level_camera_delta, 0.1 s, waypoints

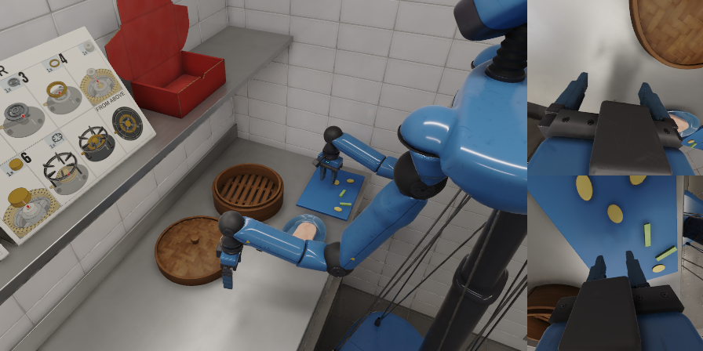R 266 1082 1272, 0 100 -1, 79 0 -61, 39. L -106 1034 762, -5 100 1, 20 0 98, 94. Base. Camera 1155, 0 64 77, 100 1 0

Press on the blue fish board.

R539498585500508500500 L500500500 B500500500
